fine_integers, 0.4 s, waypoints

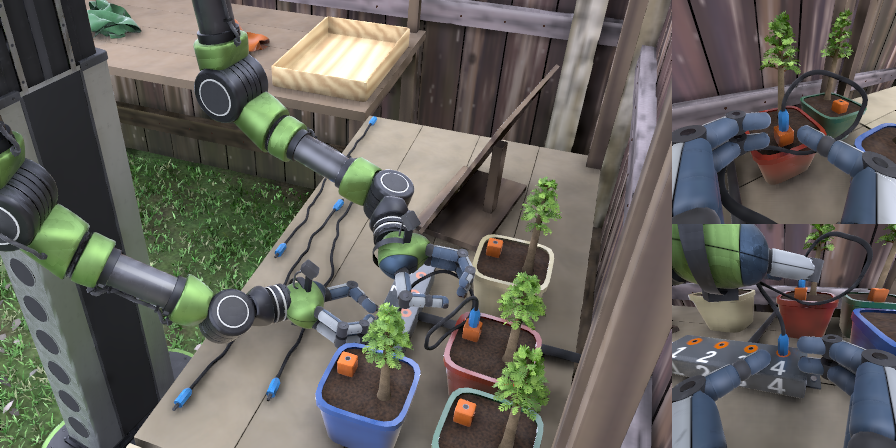R 519 57 65, 93 35 -10, 36 -93 10, 26, tips 0 -22 130, 12 21 131, -12 21 131. L 637 88 140, 94 -32 -11, -33 -94 -9, 26, tips 0 22 130, 12 -21 131, -12 -21 131. Base. Camera 857 -637 831, -41 69 -60, 86 51 0
51934,5672,6542,-21572,-5051,-19797,2590,0,-2205,12993,1151,2100,13054,-1151,2091,13066,63744,8768,13980,21853,-4643,19851,2602,0,2185,12980,1152,-2125,13078,-1152,-2128,13057,0,0,0

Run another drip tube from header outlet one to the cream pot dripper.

51879,5630,7297,-21565,-5053,-19801,2606,0,-2165,13022,1152,2070,13042,-1151,2061,13052,63645,8791,14742,21851,-4645,19853,2575,0,2193,12974,1151,-2137,13070,-1151,-2139,13049,3,-7,-1
